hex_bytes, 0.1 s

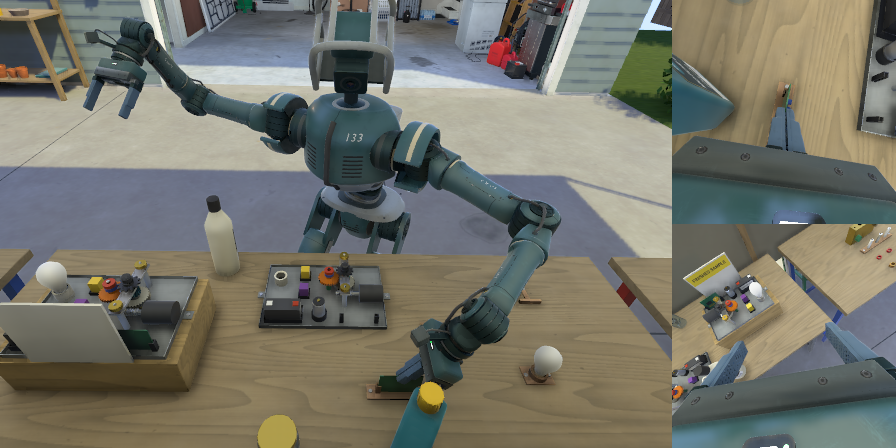R -554 335 878, -29 69 -67, -91 0 41, 110. L 147 676 387, -54 84 0, 0 0 100, 0. Base. Camera 743, 1 61 79, 100 -2 0

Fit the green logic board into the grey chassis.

8008008008008008000008467FF7A6800800800FFF800800800
